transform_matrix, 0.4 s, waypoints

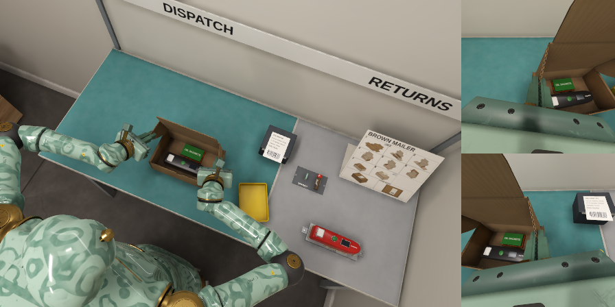R 526 -119 170, 79 22 -58, 31 -95 7, 2. L 513 143 171, 80 -17 -58, -26 -96 -7, 2. Base. Camera 157 -275 1235, 36 11 -93, 41 -91 5
right matrix: 0.531 0.313 0.787 0.526 0.232 -0.947 0.220 -0.119 0.815 0.066 -0.576 0.170; gripper: 0.002
left matrix: 0.541 -0.262 0.800 0.513 -0.210 -0.962 -0.173 0.143 0.815 -0.075 -0.575 0.171; gripper: 0.002
base: 0.000 0.000 0.000

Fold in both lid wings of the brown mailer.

right matrix: 0.455 0.044 0.889 0.511 0.020 -0.999 0.039 -0.104 0.890 0.000 -0.456 0.155; gripper: 0.000
left matrix: 0.445 0.009 0.895 0.500 0.005 -1.000 0.008 0.127 0.896 0.001 -0.445 0.158; gripper: 0.000
